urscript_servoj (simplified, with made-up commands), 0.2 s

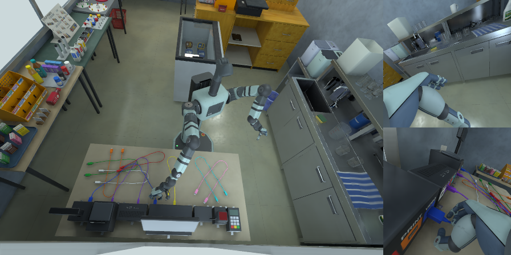R joints 102 20 -42 65 1 -21 112, 491 -666 29, 41 -20 -89, -56 -82 -7, 16, tips 14 19 91, 14 59 92, 5 36 63, -8 34 55. L joints 142 11 20 128 60 5 98, 462 314 134, 42 0 -91, 0 -100 0, 81, tips 13 10 103, 18 -89 104, 3 -89 105, -11 -90 102. Torso joints 690. Base. Camera 755 -703 1336, -43 35 -83, 48 87 12
right: servoj([1.7721, 0.3467, -0.7339, 1.1262, 0.0104, -0.3714, 1.9466])
right: rq_move(205)
right: set_thumb([0.014, 0.019, 0.091])
right: set_index([0.014, 0.059, 0.092])
right: set_middle([0.005, 0.036, 0.063])
right: set_ring([-0.008, 0.034, 0.055])
left: servoj([2.4743, 0.1946, 0.3463, 2.2283, 1.0433, 0.0871, 1.7018])
left: rq_move(0)
left: set_thumb([0.013, 0.010, 0.103])
left: set_index([0.018, -0.089, 0.104])
left: set_middle([0.003, -0.089, 0.105])
left: set_ring([-0.011, -0.090, 0.102])
set_torso([0.690])
set_base([0.000, 0.000, 0.0000])

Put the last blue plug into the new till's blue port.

right: servoj([1.7726, 0.3365, -0.7286, 1.1295, 0.0166, -0.3748, 1.9513])
right: rq_move(203)
right: set_index([0.014, 0.060, 0.092])
right: set_middle([0.005, 0.037, 0.065])
set_base([0.000, 0.000, 0.0002])
